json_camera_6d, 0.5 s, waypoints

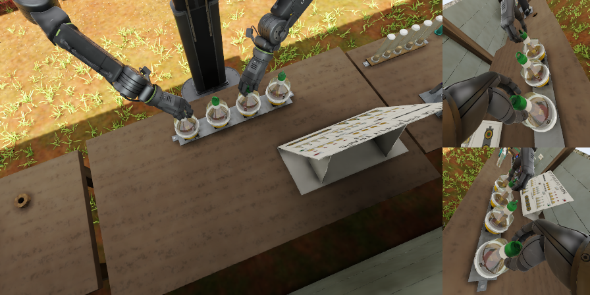R -138 -115 803, 6 38 92, 99 8 -10, 34, tips 13 16 105, 20 63 105, 5 63 105, -8 34 54, -18 33 50. L 95 -209 819, 9 36 93, 61 -75 24, 34, tips 13 -16 104, 20 -62 105, 5 -63 105, -9 -35 54, -18 -33 49. Base. Camera 841, -8 -38 -92
{"right": {"position": [-0.138, -0.115, 0.803], "rotation": [0.111, -0.923, 0.368, 0.992, 0.081, -0.097], "gripper": 0.034, "thumb": [0.013, 0.016, 0.105], "index": [0.020, 0.063, 0.105], "middle": [0.005, 0.063, 0.105], "ring": [-0.008, 0.034, 0.054], "little": [-0.018, 0.033, 0.050]}, "left": {"position": [0.095, -0.209, 0.819], "rotation": [-0.786, -0.546, 0.291, 0.612, -0.755, 0.236], "gripper": 0.034, "thumb": [0.013, -0.016, 0.104], "index": [0.020, -0.062, 0.105], "middle": [0.005, -0.063, 0.105], "ring": [-0.009, -0.035, 0.054], "little": [-0.018, -0.033, 0.049]}, "base": [0.000, 0.000, 0.000]}

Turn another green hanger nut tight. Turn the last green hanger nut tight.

{"right": {"position": [-0.137, -0.117, 0.802], "rotation": [-0.761, -0.574, 0.301, 0.644, -0.726, 0.242], "gripper": 0.035, "thumb": [0.013, 0.015, 0.104], "index": [0.020, 0.063, 0.105], "middle": [0.005, 0.063, 0.105], "ring": [-0.009, 0.034, 0.055], "little": [-0.018, 0.033, 0.049]}, "left": {"position": [0.095, -0.206, 0.817], "rotation": [-0.977, 0.213, 0.001, -0.196, -0.902, 0.385], "gripper": 0.034, "thumb": [0.013, -0.016, 0.104], "index": [0.020, -0.063, 0.105], "middle": [0.005, -0.063, 0.105], "ring": [-0.009, -0.034, 0.056], "little": [-0.018, -0.033, 0.050]}, "base": [0.000, 0.000, 0.000]}
